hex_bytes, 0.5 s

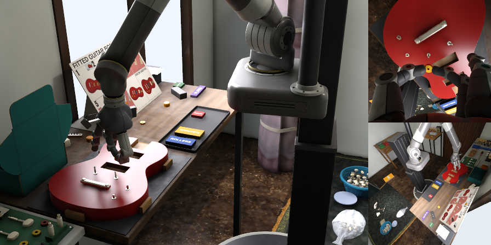R -220 738 1258, -5 100 0, -53 -3 84, 13, tips 0 -21 158, 30 98 175, 0 15 160, -30 95 176. Base. Camera 855, -1 45 89, 100 3 0

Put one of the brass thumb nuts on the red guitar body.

89C78593E83A79D76FFF9800800800800800800800800800800800800800800800
